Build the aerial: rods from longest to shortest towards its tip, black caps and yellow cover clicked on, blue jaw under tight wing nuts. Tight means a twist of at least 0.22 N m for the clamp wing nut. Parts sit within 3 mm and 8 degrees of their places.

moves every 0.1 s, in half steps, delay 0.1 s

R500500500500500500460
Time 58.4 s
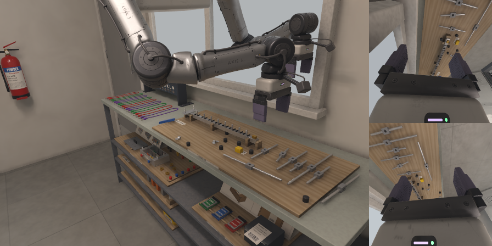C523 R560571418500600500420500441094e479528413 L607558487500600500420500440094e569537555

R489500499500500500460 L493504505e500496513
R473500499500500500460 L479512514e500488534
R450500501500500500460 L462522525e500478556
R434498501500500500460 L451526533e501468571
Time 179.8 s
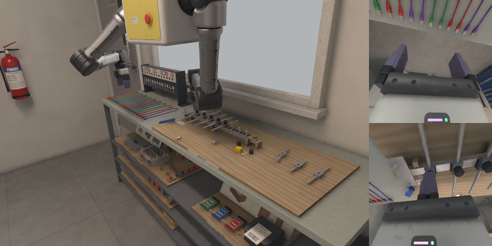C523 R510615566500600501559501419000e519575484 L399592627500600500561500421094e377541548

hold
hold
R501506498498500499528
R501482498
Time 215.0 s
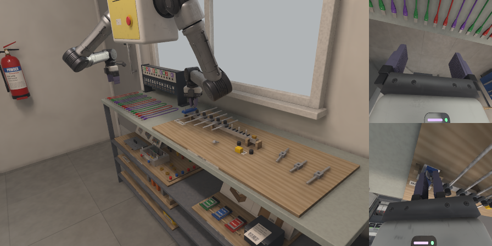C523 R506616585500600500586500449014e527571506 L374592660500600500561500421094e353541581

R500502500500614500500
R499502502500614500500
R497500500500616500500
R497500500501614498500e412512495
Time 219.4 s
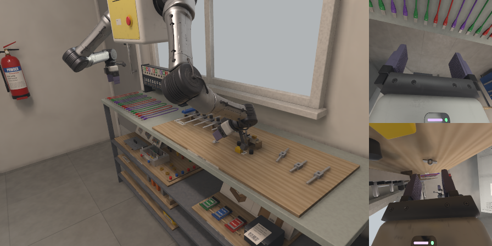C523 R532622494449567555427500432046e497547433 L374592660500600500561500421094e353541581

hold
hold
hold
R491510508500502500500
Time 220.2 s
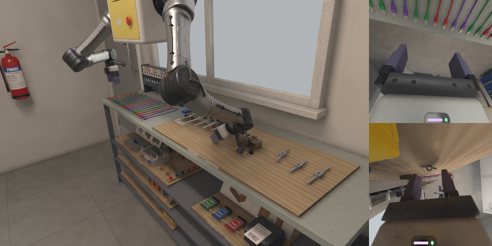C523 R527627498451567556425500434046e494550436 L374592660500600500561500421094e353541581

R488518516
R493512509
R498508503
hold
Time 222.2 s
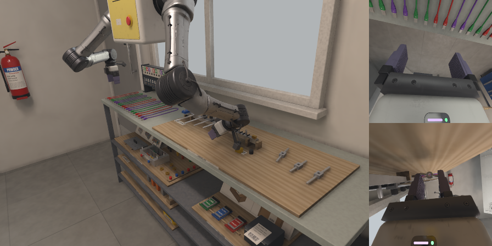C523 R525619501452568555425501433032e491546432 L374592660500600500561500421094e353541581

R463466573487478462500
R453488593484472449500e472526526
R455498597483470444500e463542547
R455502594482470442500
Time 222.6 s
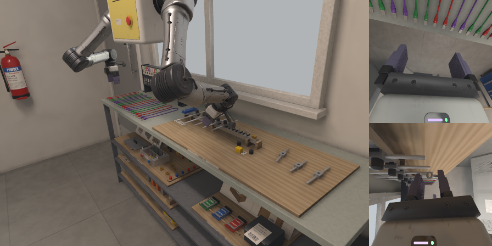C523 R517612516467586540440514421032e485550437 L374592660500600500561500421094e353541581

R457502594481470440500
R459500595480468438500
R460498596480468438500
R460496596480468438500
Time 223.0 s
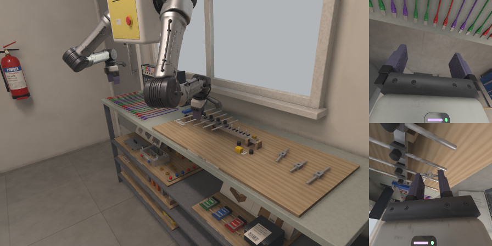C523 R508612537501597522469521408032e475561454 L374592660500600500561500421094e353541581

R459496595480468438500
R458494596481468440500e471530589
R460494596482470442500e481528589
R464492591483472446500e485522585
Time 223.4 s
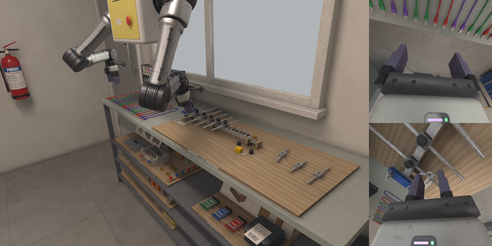C523 R499611558540591513500514401032e468567474 L374592660500600500561500421094e353541581

R466494580484476455500e489516575
R473502560490482467500e497512559
R482508542494488478500
R492508519496494489500
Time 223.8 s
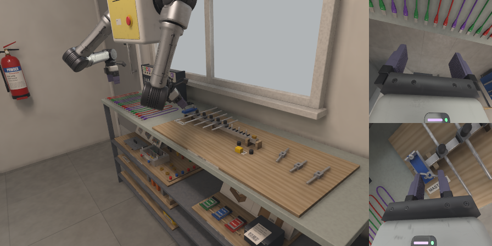C523 R492611574563576513518502402032e467570487 L374592660500600500561500421094e353541581

R496504505
hold
hold
R501508498
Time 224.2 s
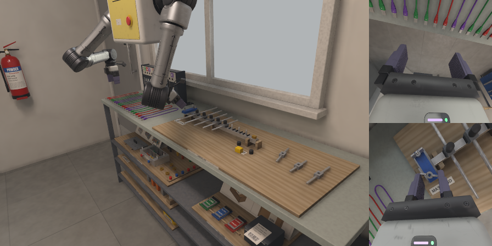C523 R491612575565575513520500402032e466570488 L374592660500600500561500421094e353541581

R501514496
R501514496
R500512500
R499510502
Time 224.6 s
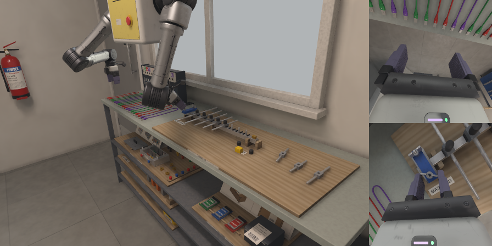C523 R491614575565575513520500402032e467570488 L374592660500600500561500421094e353541581

R500508500500500503500
R501506498
R501502498500500500500
hold
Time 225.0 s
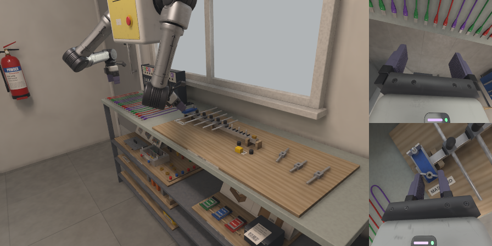C523 R491616575564576513520500402032e467570488 L374592660500600500561500421094e353541581

hold
R500506500
R500512500
R500512500
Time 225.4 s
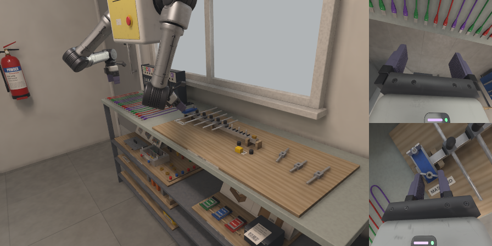C523 R491616575565575513520500402032e467571488 L374592660500600500561500421094e353541581

R500510500500500500514
hold
hold
hold
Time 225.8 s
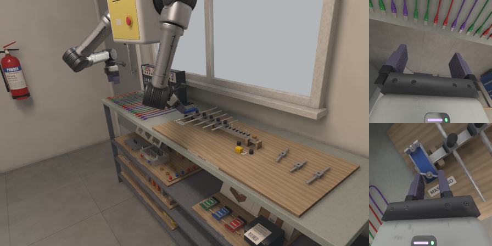C523 R491618575565575513520500402032e467571488 L374592660500600500561500421094e353541581

hold
hold
hold
hold
R503480500499500502500
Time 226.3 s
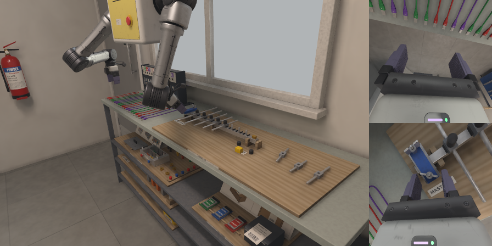C523 R491618575565575513520500402046e467571488 L374592660500600500561500421094e353541581

R506460499498498506460
R510450500494498521460e498498496
R518454499490496538460e502502504
R528472499488492551500e508506516
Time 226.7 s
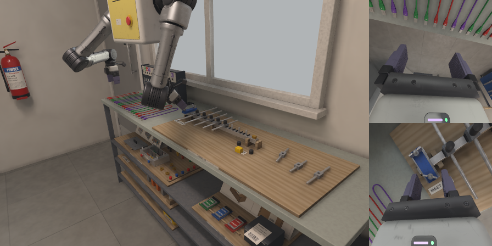C523 R493610575556582511521499402046e467570488 L374592660500600500561500421094e353541581

R531496499484490559460e515508530
R528508499484492556464e520510539
R523512500487494549500
R517516501490494538500
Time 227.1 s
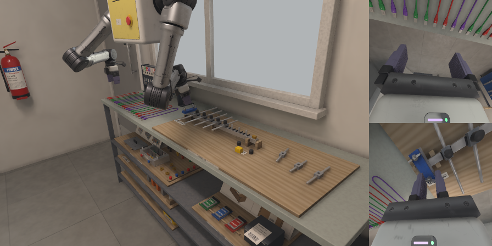C523 R499609574518598504528499404013e471572495 L374592660500600500561500421094e353541581

R511518499492496529500
R507512501495498516500
hold
hold
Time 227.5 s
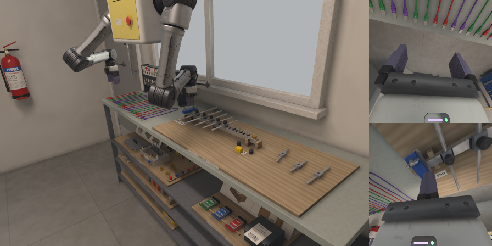C523 R501612574500600500530500405000e473573498 L374592660500600500561500421094e353541581

hold
R498514499
R498526496
R491520485
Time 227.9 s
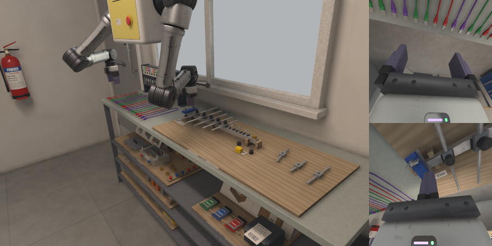C523 R501614574500600500530500405000e473573498 L374592660500600500561500421094e353541581

R480508477
R454502471
R434500477
R437498489
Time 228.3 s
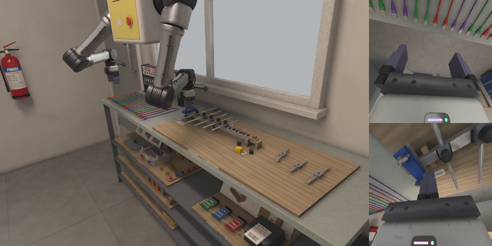C523 R495616570500600500530500405000e467571491 L374592660500600500561500421094e353541581

R457500507
R473500532
R482500549
R495500549
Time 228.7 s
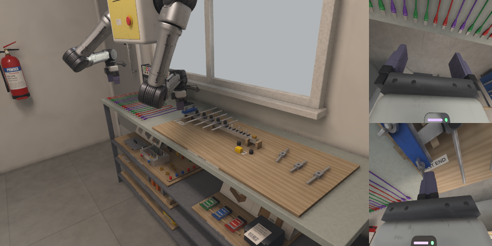C523 R486616572500600499530499405000e463570496 L374592659500600500561500421094e353541581

R515500539e520508533
R546500529
R570500521
R564500512
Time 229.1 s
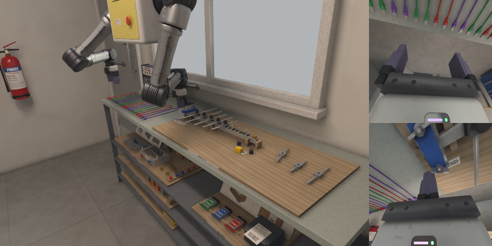C523 R491616580500600499530500405000e469572503 L374592660500600500561500421094e353541581

R545500494
R526502467
R521500450
R507500452
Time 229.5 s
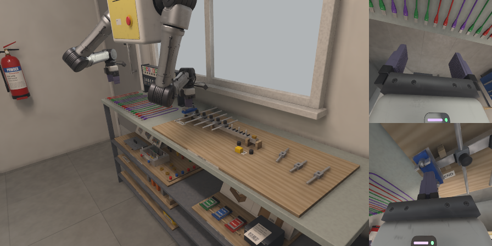C523 R500616578500600500530500405000e472573499 L374591660500600500561500421094e353541581

R485502460
R452502470
R432500477
R436500488
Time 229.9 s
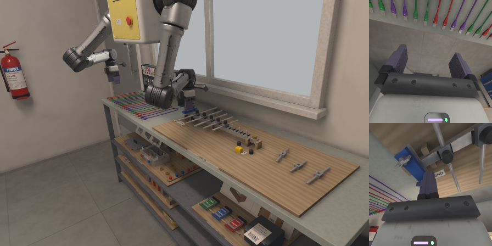C523 R495616570500600500530500405000e466571492 L374592660500600500561500421094e353541581

R457500507
R473500532
R480500548
R493500548e508506542
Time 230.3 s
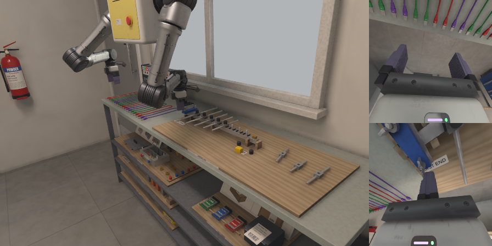C523 R486616572500600499530499405000e463570496 L375592660500600500561500421094e353541581

R515498539
R548500530
R567500525
R564500512
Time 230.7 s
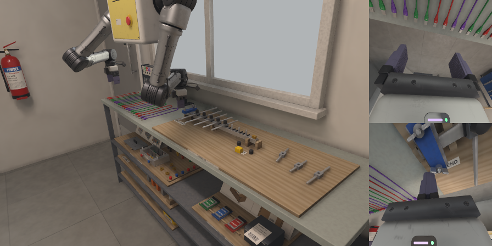C523 R491616580500600500530500405000e469572503 L374592660500600500561500421094e353541581

R545500494
R526500467
R518500451
R507500452
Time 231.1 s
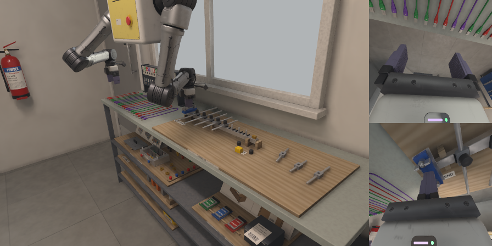C523 R500616578499600500530500405000e471573499 L374591660500600500561500421094e353541581

R487502462
R454502471
R433500475
R435500485e470488477
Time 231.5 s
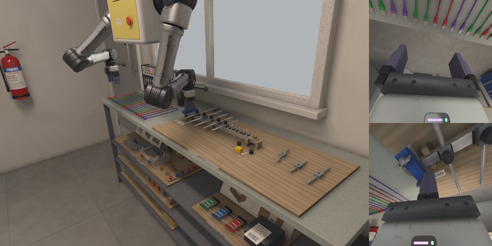C523 R495616570500600500530500405000e466570492 L375592660500600500561500421094e353541581

R455500506
R474500533
R482500549
R495500549
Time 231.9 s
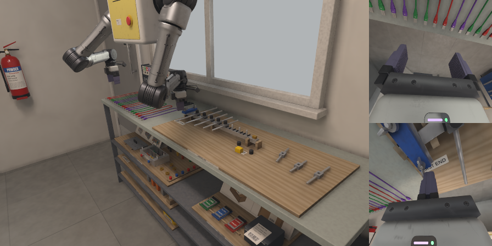C523 R486616572500600499530499405000e463570496 L375592660500600500561500421094e353541581

R515498539
R546498529
R567500525
R566500513
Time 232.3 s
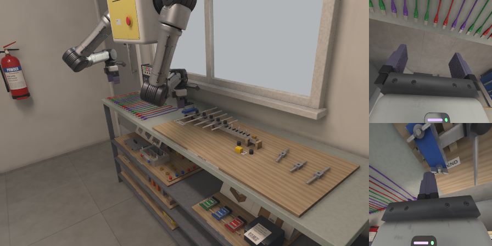C523 R491616580500600500530500405000e468572503 L374592660500600500561500421094e353541581

R545500494
R526502467
R518502451
R505502451
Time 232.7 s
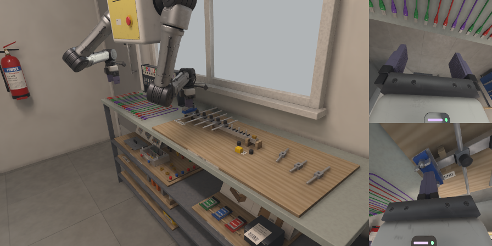C523 R500616578499600500530500405000e471573500 L374591660500600500561500421094e353541581

R485500460
R454500471e477490462
R432500477
R436500488
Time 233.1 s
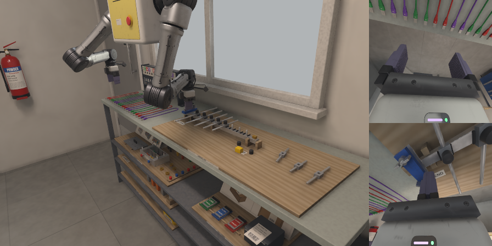C523 R495616570500600500530500405000e466571492 L375592660500600500561500421094e353541581

R455500506
R474500533
R482500549
R493500548
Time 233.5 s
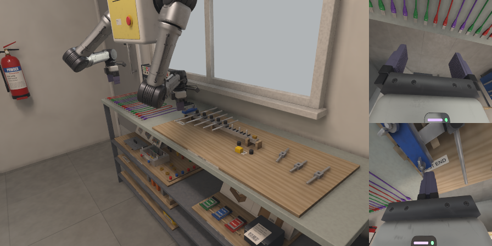C523 R486616572500600499530499405000e463570496 L375592660500600500561500421094e353541581

R513500538e528512532
R546500529e547518527
R570500524
R566500513
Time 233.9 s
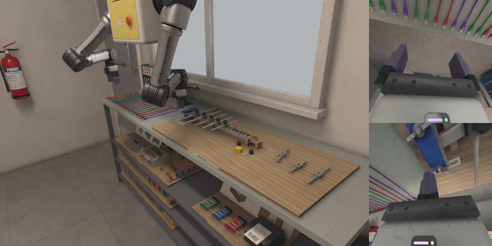C523 R491616580500600500530500405000e470572503 L374592660500600500561500421094e353541581

R545500494
R526502467
R520502452
R512500459
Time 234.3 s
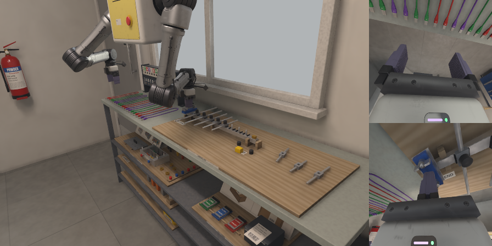C523 R500616578500600500530500405000e473573499 L374591660500600500561500421094e353541581

R501498476500500500514
R495488493
R492476501500492500500
R469474507500450500500
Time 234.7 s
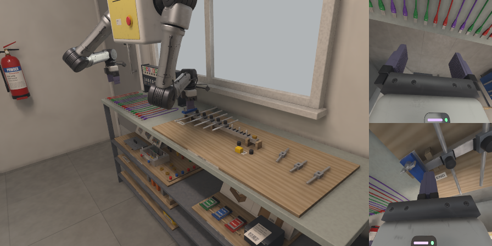C523 R501614573500600500531500405000e473573496 L374592660500600500561500421094e353541581

R450480512500414500500
R463490509498434499500
R486498505500474500500
R497500500
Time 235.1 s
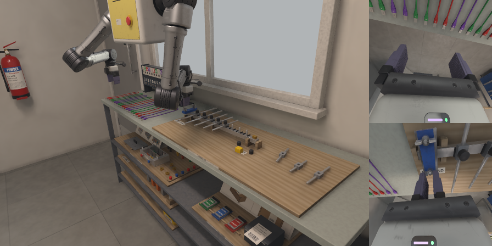C523 R493611575501600500568500427014e479574495 L374592660500600500561500421094e353541581

hold
hold
R500502500500462500500
R501504498500422500500e577510492
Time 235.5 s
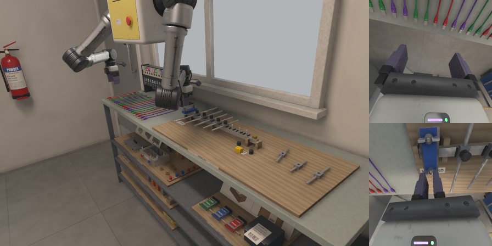C523 R493611575500600500571500429014e482575494 L374592660500600500561500421094e353541581

R505504497500406500500
R504504498500406500500
R499506502500406500500
R499506502500406500500
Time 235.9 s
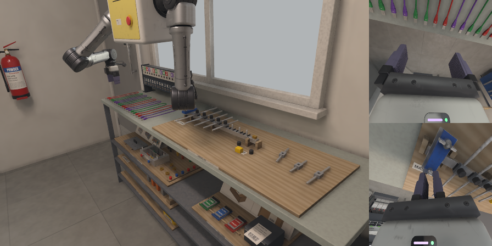C523 R493612574500600500600500491014e501576494 L374592660500600500561500421094e353541581

R500506500500406500500
R501506498500414500500
R500512500499446502500
R500516500
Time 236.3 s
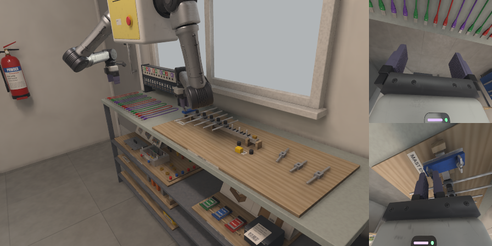C523 R493613575501600500585499553014e515575496 L374592660500600500561500421094e353541581

R498516499500498500500
R500510500500508500500
R502504501500544500500
R499502502500584500500
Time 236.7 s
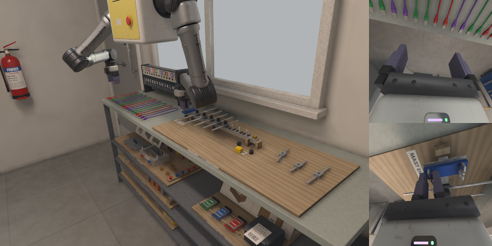C523 R494616575500600500586500551014e512575495 L374592660500600500561500421094e353541581

R497500500500602500500
R500500500500606500500
R500500500501606498500
R500500500501606498500
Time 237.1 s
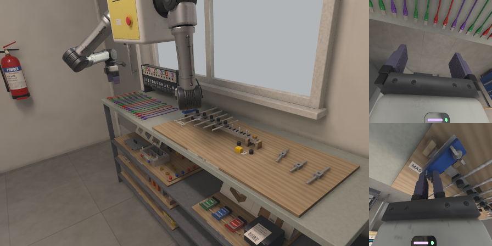C523 R493616575500600500598500478014e493576493 L374592660500600500561500421094e353541581

R500500500500604500500
R500500500500598500500
R500500500500562500500
R501500498500524500500
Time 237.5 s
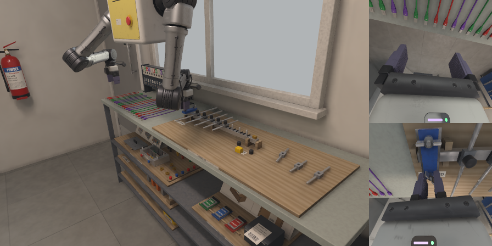C523 R493616575500600500559500419018e476574495 L374592660500600500561500421094e353541581

hold
hold
R501500498500494500510
R501500498500484500506
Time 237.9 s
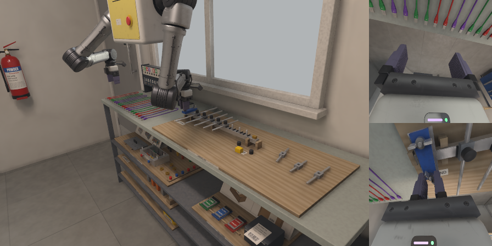C523 R493616575500600500556500417018e476574495 L374592660500600500561500421094e353541581

R501500498500476500500
R500500500500474500500
R499500502500478500500
R502496501500482500500
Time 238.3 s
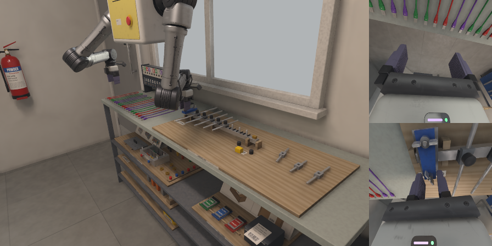C523 R493616574500600500570500428024e480575494 L374592660500600500561500421094e353541581

R505482494e518502494
R511466486500498500506
R526462467
R542468446500502500500
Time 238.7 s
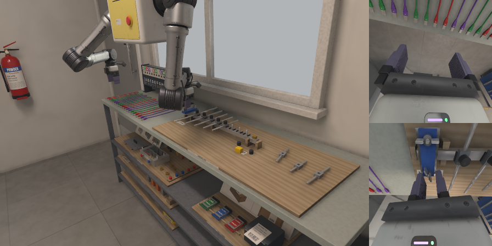C523 R495611572500600500574500432024e483575491 L374592660500600500561500421094e353541581

R558484426
R565496416500502500500
R568504413500504500500
R566508412
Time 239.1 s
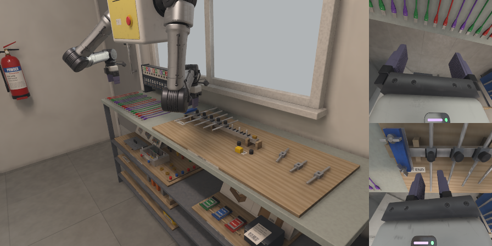C523 R507608556500600501572500431030e489572475 L374592660500600500561500421094e353541581

R569510412498504499500
R569508412498504499500
R569508412500504500500
R569508412500504500500
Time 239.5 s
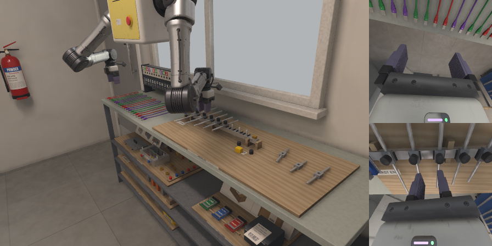C523 R522610537500600500570500429030e496566458 L374592660500600500561500421094e353541581

R568508413
R568508413500502500500
R568508413500504500500
R567508411498504499500
